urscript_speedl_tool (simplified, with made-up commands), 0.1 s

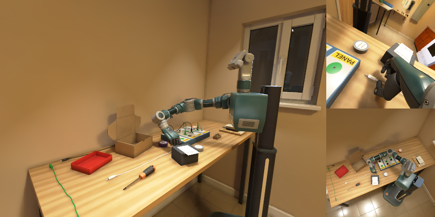R 88 420 1013, 16 97 16, 71 0 -70, 13, tips 17 27 106, 17 66 108, 6 44 75, -10 40 66, -21 39 60. Base. Camera 453, 0 16 99, 100 -2 0

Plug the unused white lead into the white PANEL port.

speedl(in_tool([0.003, -0.001, 0.004, -0.06, -0.09, 0.05]), a=5)
rq_move(220)
set_thumb([0.000, 0.000, 0.000])
set_index([0.000, 0.000, 0.000])
set_middle([0.000, 0.000, 0.000])
set_ring([0.000, 0.000, 0.000])
set_little([0.000, 0.000, 0.000])
set_base([0.000, 0.000, 0.00])
